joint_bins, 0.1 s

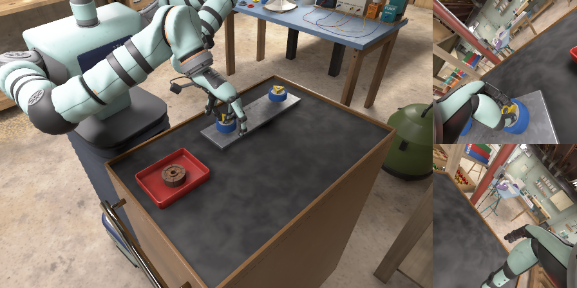R joints 97 31 -49 77 95 -119 97, 598 -22 186, 0 0 -100, 100 0 0, 81, tips 13 -11 103, 17 86 105, 3 89 105. L joints 120 50 -104 120 98 -96 150, 477 104 60, 6 2 -100, -92 -39 -6, 11, tips 14 -27 103, 21 -45 106, 2 -56 105. Torso joints 241. Base. Camera 938 -384 563, -54 52 -67, 73 68 -6

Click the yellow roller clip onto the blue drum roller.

128 128 128 128 128 128 128 255 128 128 128 128 128 128 128 128 128 128 128 128 128 128 128 128 0 126 128 128 128 128 128 128 126 130 128 128 128 128
